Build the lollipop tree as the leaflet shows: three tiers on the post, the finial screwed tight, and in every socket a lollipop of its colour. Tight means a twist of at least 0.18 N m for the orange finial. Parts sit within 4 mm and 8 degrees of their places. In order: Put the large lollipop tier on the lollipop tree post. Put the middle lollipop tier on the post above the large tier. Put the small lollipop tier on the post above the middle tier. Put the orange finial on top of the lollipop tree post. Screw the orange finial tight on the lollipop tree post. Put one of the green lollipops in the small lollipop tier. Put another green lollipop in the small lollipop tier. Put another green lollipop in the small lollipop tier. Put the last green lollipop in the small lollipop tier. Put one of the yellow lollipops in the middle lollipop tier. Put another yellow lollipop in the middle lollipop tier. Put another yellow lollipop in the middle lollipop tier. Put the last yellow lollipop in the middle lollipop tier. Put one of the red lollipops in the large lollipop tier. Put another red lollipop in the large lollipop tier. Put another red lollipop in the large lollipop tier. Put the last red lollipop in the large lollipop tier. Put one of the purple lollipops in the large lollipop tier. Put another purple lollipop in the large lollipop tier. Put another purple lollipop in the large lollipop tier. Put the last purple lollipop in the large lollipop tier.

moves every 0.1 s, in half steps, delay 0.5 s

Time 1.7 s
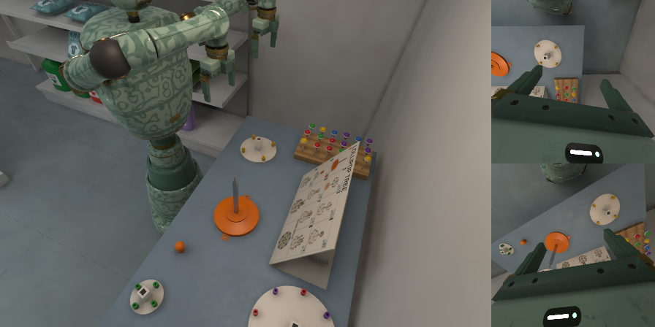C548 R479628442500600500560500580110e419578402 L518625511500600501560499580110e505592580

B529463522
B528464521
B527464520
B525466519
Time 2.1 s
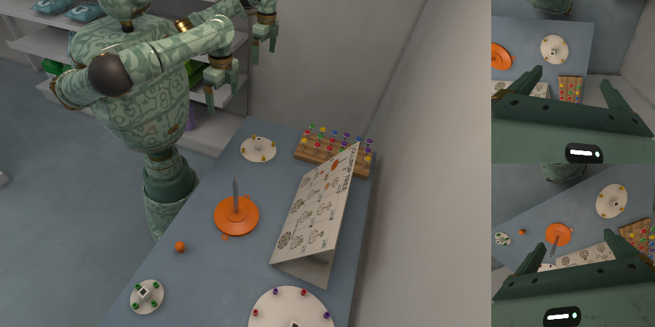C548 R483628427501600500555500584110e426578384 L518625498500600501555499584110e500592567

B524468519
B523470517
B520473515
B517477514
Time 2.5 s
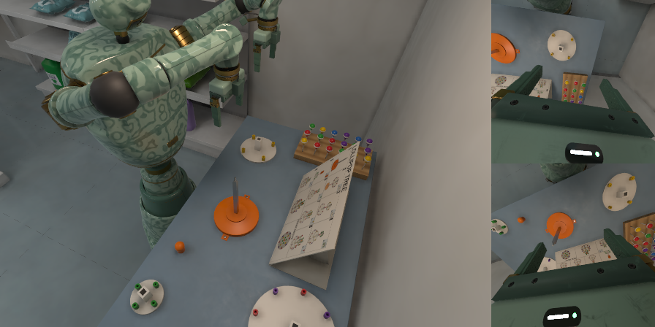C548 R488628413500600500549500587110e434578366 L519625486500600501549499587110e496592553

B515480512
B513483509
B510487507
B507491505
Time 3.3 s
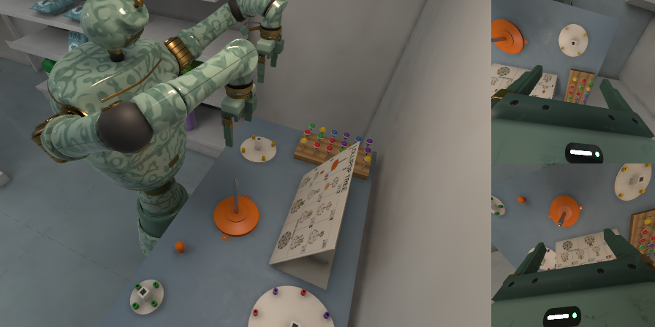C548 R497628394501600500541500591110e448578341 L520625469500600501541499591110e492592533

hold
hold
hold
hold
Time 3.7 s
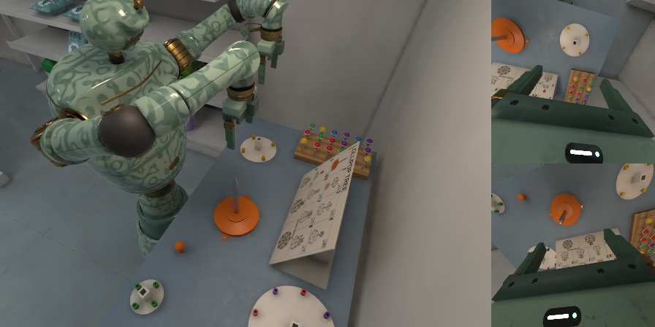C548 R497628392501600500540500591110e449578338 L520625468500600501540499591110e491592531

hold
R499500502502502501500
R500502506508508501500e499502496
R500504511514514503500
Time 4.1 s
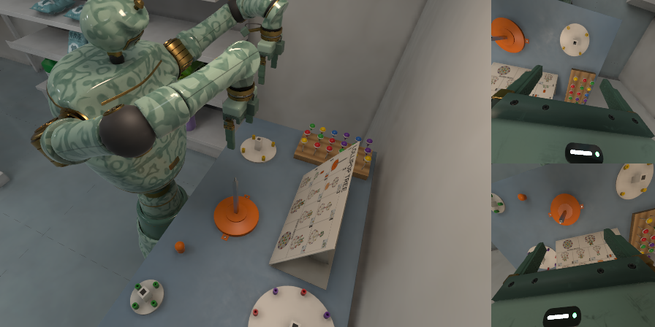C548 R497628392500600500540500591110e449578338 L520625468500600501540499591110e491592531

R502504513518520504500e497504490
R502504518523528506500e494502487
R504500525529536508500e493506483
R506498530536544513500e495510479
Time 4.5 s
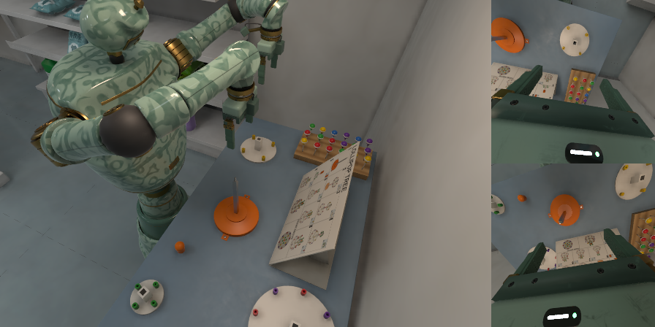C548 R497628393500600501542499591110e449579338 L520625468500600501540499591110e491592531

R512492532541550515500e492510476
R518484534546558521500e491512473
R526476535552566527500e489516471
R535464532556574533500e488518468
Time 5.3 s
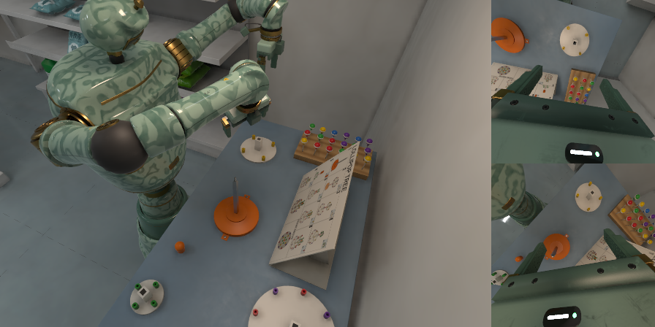C548 R501626404498588548587477545110e447582332 L520625468500600501540499591110e491592531

R601442437582594568500e479524463
R607452409587594572500e477522464
R607468381593594572500e477524464
R601488356595592572500
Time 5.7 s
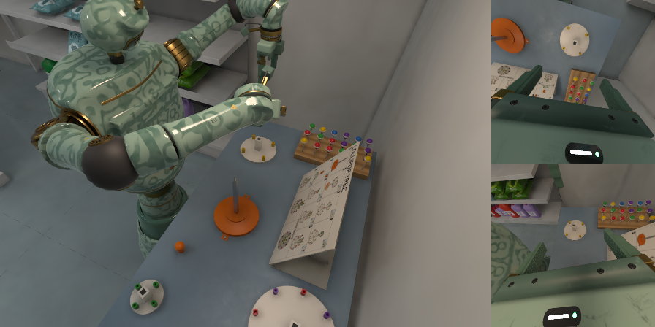C548 R513616407515559580598504479110e445585325 L520625468500600501540499591110e491592531

R587510334598590571500
R569534319599590567500
R548558313599588561500
R524576315595586555500
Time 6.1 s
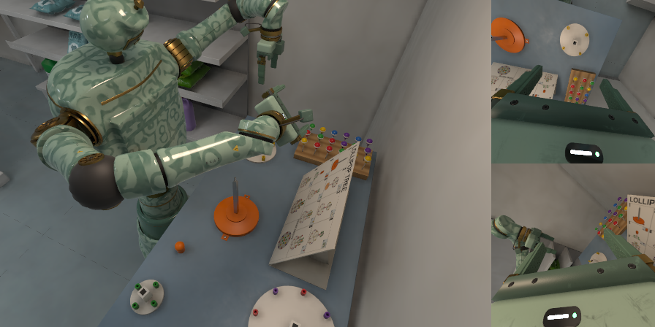C548 R535605392554523581547572449110e441589318 L520625468500600501540499591110e491592531

R500592323590584551500
R479598339584582545500e478518479
R462602357577578540500e481516482
R448600377568574535500e482514485
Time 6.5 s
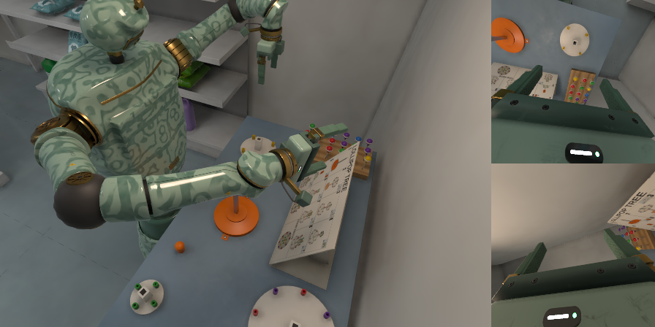C548 R553609355589513543481598510110e436593312 L520625468500600501540499591110e491592531

R439594397559568530500e481512487
R438586418552560527500e484510490
R440574436542552524500e486508493
R445560453534544519500e489506490
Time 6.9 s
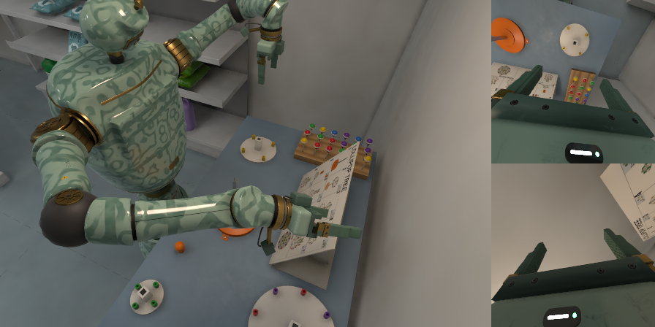C548 R552629318594534500480557580110e430598306 L520625468500600501540499591110e491592531

R453546466526536516500
R465532479519526511500
R479518488510514508500
R491508495503506503500
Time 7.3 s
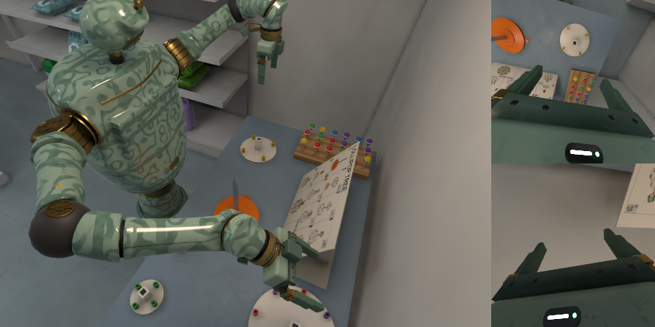C548 R539649297578558478517515597110e426601303 L520625468500600501540499591110e491592531

hold
hold
hold
hold
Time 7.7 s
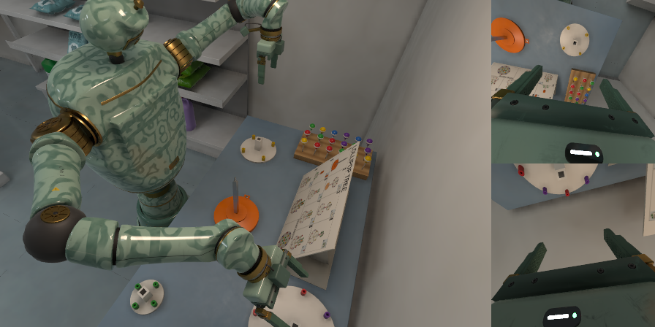C548 R530659290566570472539500592110e424602301 L520625468500600501540499591110e491592531

R498498499
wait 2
R497502501 L496496499
R497512501 L489492494499504497500
R495544502 L471492479498510495500
R493576502502500501460 L453492464496516492500
R489594500502500501460 L437490450493522489500
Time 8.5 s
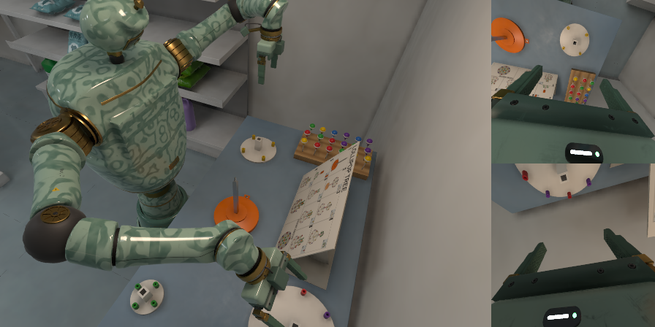C548 R529659290565570471540500591110e424603301 L520625468500600501540499591110e491592531

R485600499500500500460e508546501 L425490441491526488500
R489600502500500500486 L422490440491528488500
R494600506 L422490440491528488500
R498590506 L420492439489528490500
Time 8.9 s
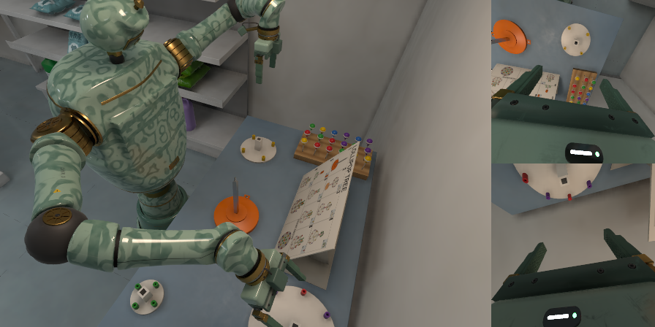C548 R529663290565570471540500591110e424605301 L517624466502600500544499590110e491591531

R503578503 L420490437488528491500
R511552498 L420490437488528491500
R515530495 L420490437486528491500
R510512497 L420490437486528493500
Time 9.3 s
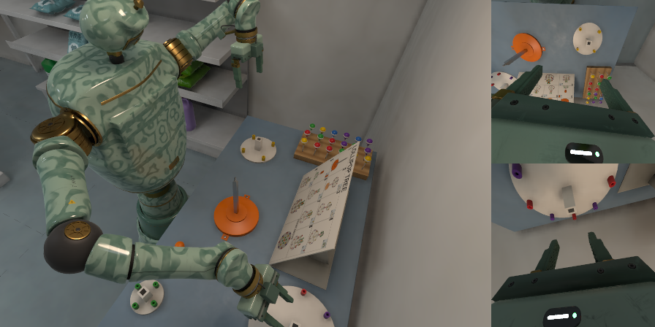C548 R527685290564571472540500591056e426615301 L502622454510599494560499580110e492587527

L425490443488526493500
R500498500 L442492456491518497500
L461494471494510500500
L483498488496506501500
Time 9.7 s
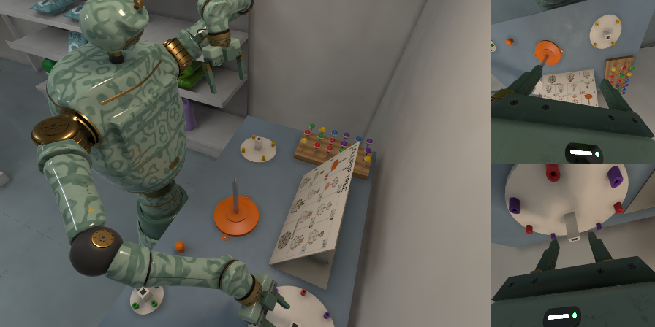C548 R528702290564571472540500591056e430626305 L485620440516597483575499566110e495580518

L495498496
hold
hold
hold
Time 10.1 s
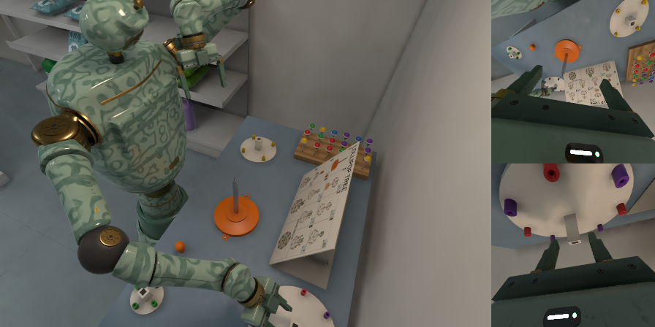C548 R529704290564571472540500591056e432628306 L470618428518594473585499552110e496572506

L499500502
R504502499
R513508494e519502513
R523520489498500499500e531512526
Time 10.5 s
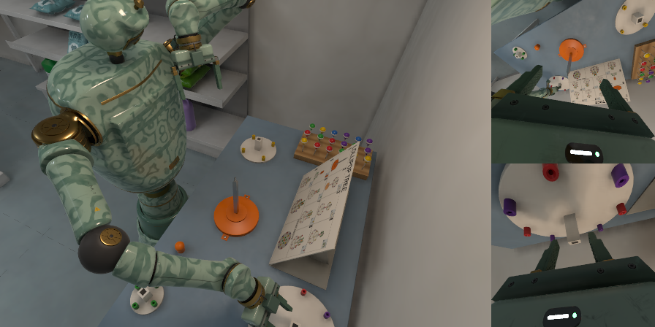C548 R529704290564571472540500592056e432628306 L468618426517594470587500550110e496571504

R535532485e542528543
R535534485e539540546
R525524490e525538537
R513514494
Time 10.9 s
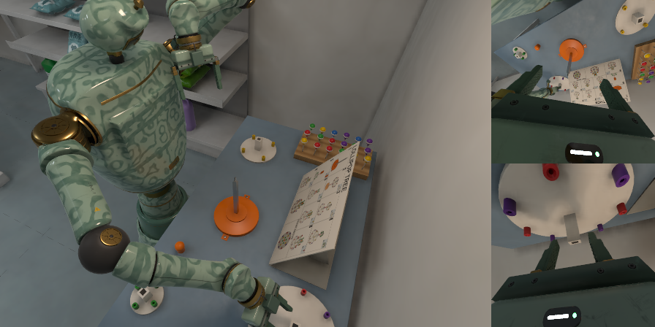C548 R529704290564571472540500591056e432628306 L468618426517594470587500550110e496571504

hold
hold
hold
R500498500500500500460
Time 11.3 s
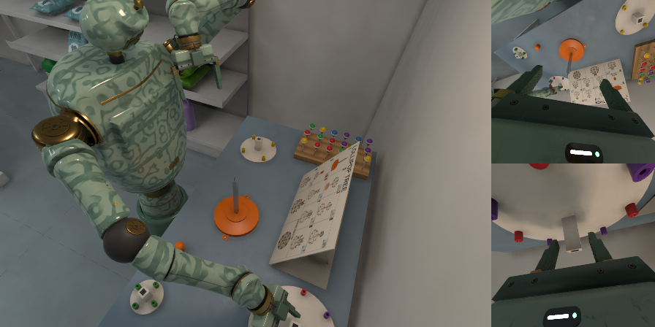C548 R536710287565571471540500592056e440633314 L468618426517594470587500550110e496571504

R500498500500500500460
R500498500500500500460
R500500500500500500474
hold
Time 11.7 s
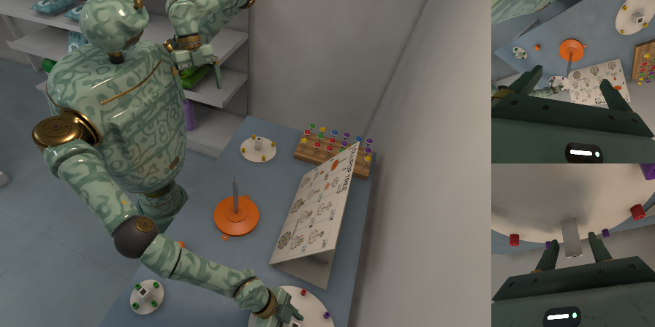C548 R538712286565571471540500592056e442637317 L468618426517594470587500550110e496571504

hold
R498492499
R498478499
R501450498
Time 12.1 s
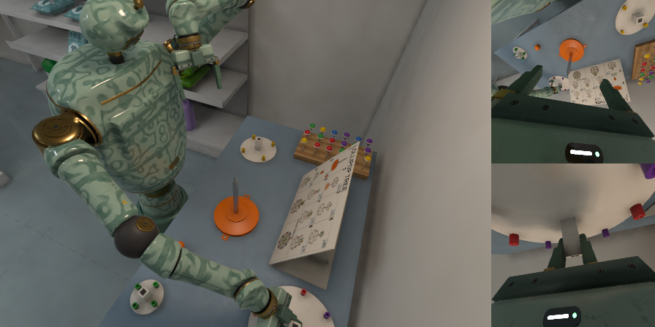C548 R538712286565571471540500592026e442637317 L468618426517594470587500550110e496571504

R503424499
R503402497
R503390497501496498500e479430469
R496388501501492498500e471426468
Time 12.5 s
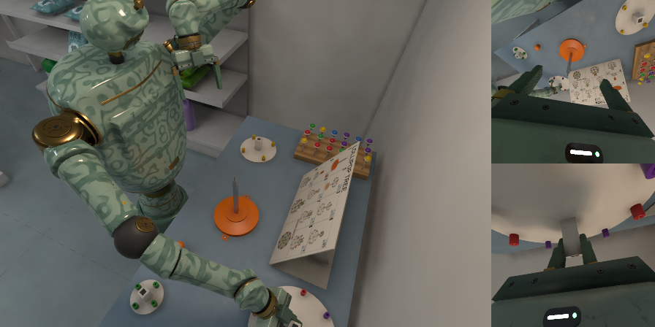C548 R538712286564571471540500592026e442636317 L468618426517594470587500550110e496571504

R484390509501488498500
R467400522500480500500
R447414536498472499500
R432434548501466498500
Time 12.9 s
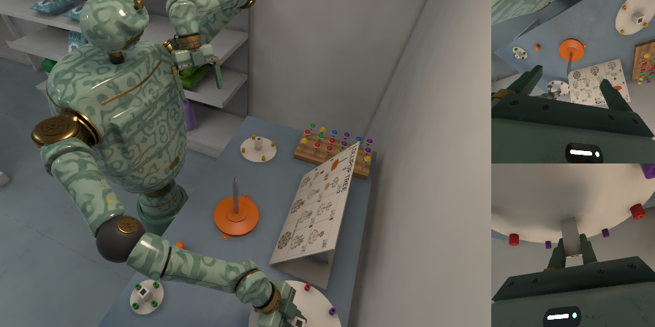C548 R539695285564571472540500592026e439627311 L468618426517594470587500550110e496571504

R425456554501462498500e414476463
R425468560501462498500e419482471
R429470566500464500500
R438466571500462500500
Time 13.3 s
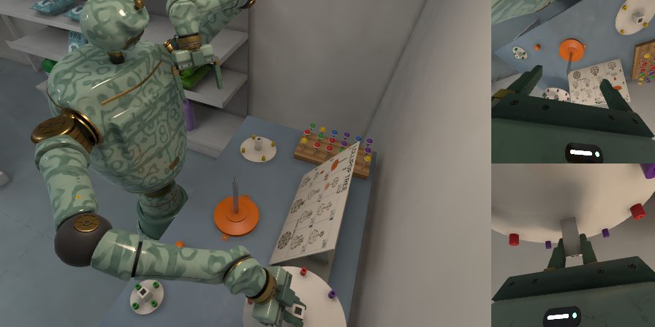C548 R533673289567571480528500596026e430612304 L468618426517594470587500550110e496571504

R446464574500462500500
R451460578502462501500
R456456582503462499500
R457454584501462498500
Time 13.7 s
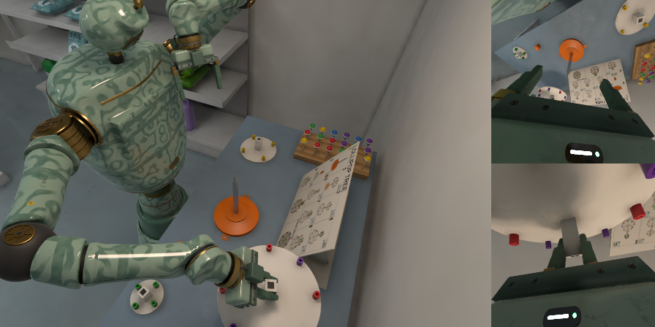C548 R517664301571571499501500600026e411606295 L468618426517594470587500550110e496571504

R461454586500462500500
R464456587500462500500
R468458590501462498500
R471464594501462498500e513482505
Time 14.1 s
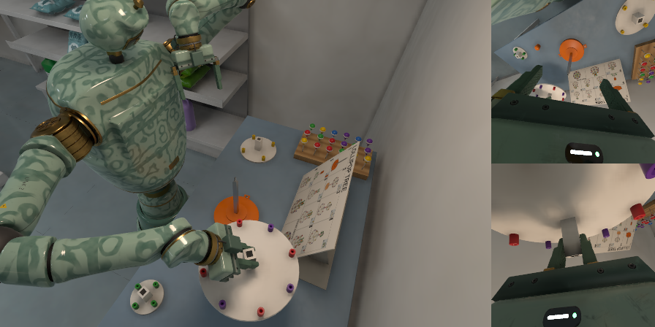C548 R506657317568571519473500596026e399605293 L468618426517594470587500550110e496571504

R474472595500462500500
R483480600502462501500
R494492606502462501500
R501504611501462498500
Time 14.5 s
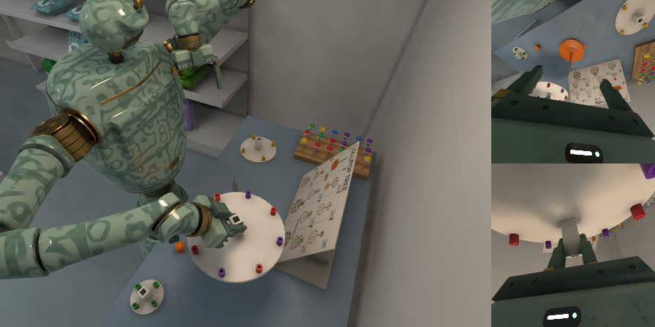C548 R497648335560571537447500585026e396604292 L468618426517594470587500550110e496571504

R502510611501464498500
R502512601502468501500e576498530
R503514582502472501500
R500518553501482498500
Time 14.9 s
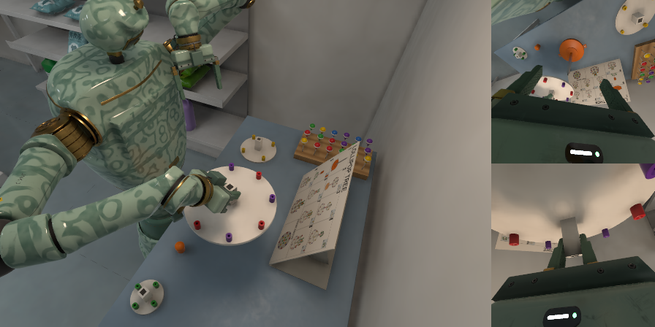C548 R493643356547571553425499567026e402601294 L467618426517594470587500550110e496571504

R498522523501492498500
R498518506
hold
hold
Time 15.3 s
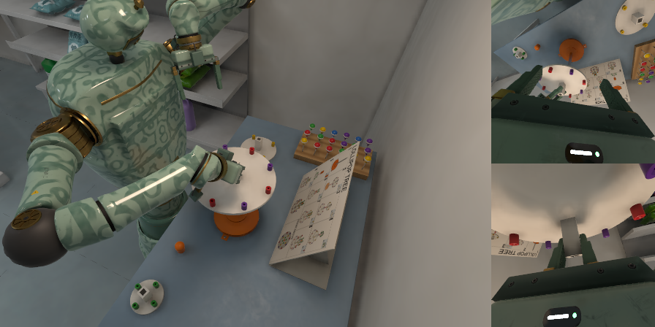C548 R494646379531571563411499545026e418601299 L468618426517594470587500550110e496571504

hold
R499506504
R499514504
R497516501
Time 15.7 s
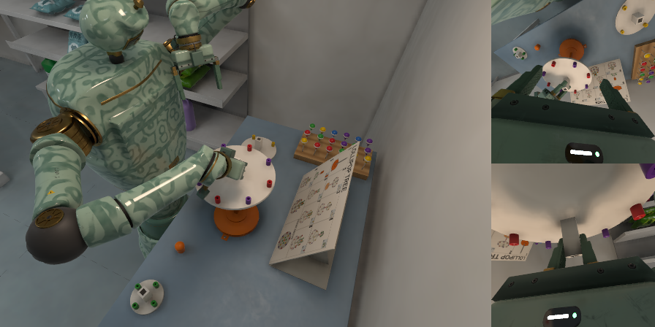C548 R494651384528571565408500540026e424604301 L468618426517594470587500550110e496571504

R497516501
R498516499
R498516499
R498516499
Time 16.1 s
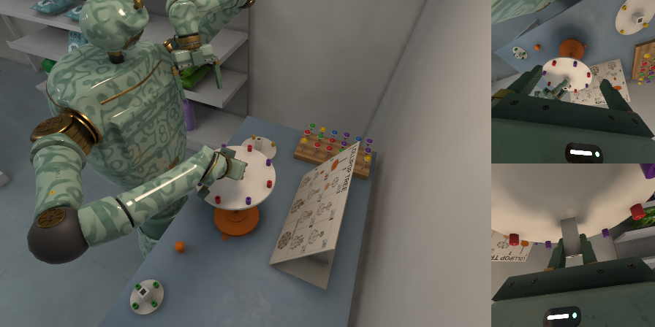C548 R494652384528571565408500540026e425604301 L468618426517594470587500550110e496571504

R498514499
R500508500
hold
hold
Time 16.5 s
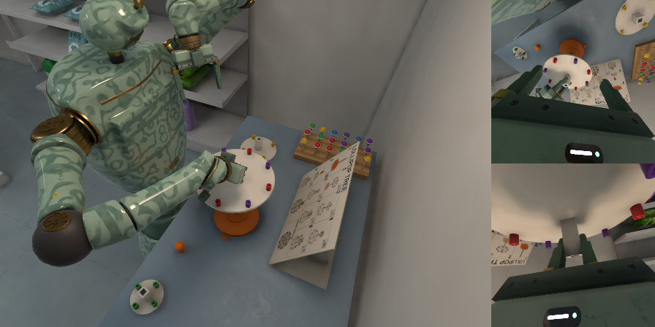C548 R494656384528571565408500540026e425606301 L468618426517594470587500550110e496571504

R497496501
R497500501
R498514499
R498532499e504508501
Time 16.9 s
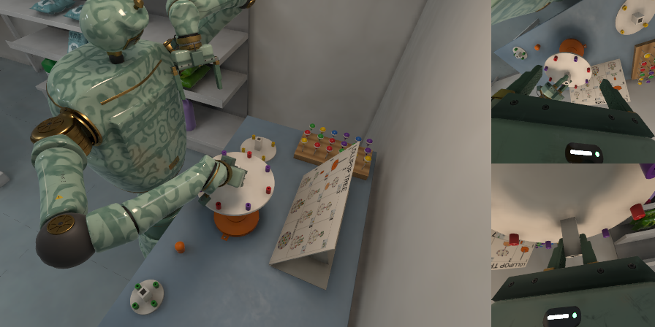C548 R494659384528571565408500540026e425608301 L468618426517594470587500550110e496571504

R498562499e508522503
R498586499e509546503
R497598501
R497602501
R498604499
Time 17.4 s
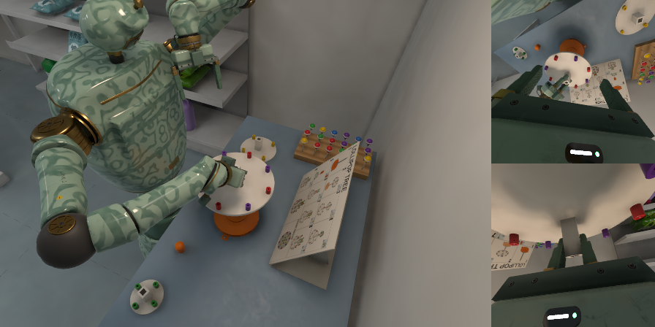C548 R494661384528571565408500540026e426609301 L468618426517594470587500550110e496571504

R498598499
R497576501e508542513
R497552501500502500500
R497534501
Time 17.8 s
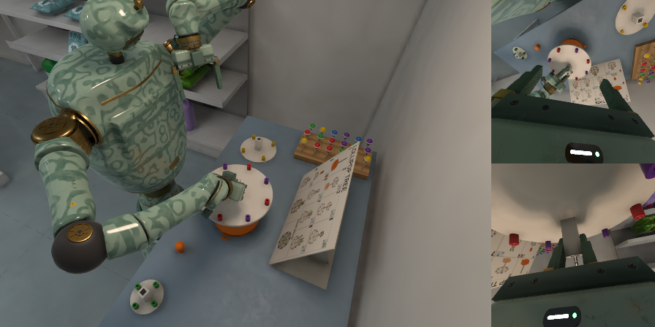C548 R494678384528571565408500540026e428618302 L468618426517594470587500550110e496571504

R497522501
R498512499
R498506499
hold
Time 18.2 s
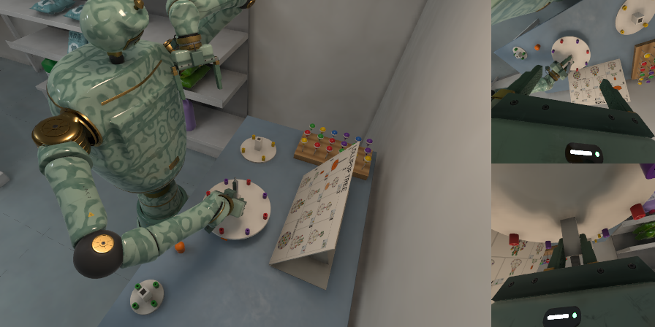C548 R494699384528570565408500540026e429631305 L468618426517594470587500550110e496571504

hold
hold
R499504502500500500524 L502496501
R498502499 L509492503498502499500
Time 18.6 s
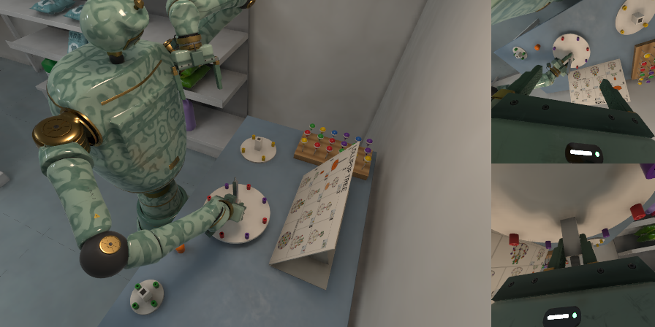C548 R494705384529571565408500540026e430634306 L468618426517594470587500550110e496571504

R495490490 L532490512496508499500
R489472477 L555488520495514496500
R481452459 L569488527493518495500
R474434442 L574490531491522495500
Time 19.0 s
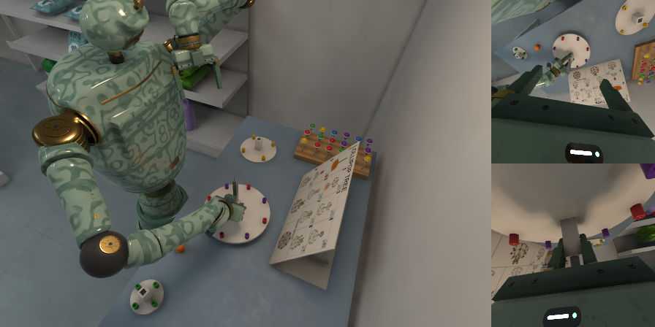C548 R494705384529571565408500540026e430634306 L468618426517594470587500550110e496571504

R472428430501504503500 L568504535491522495500
R470430423501512503500 L562522541491522495460
R472436420500520500500e420458469 L555542549489524496460
R472438418500526500500e410456472 L548556556489526496460
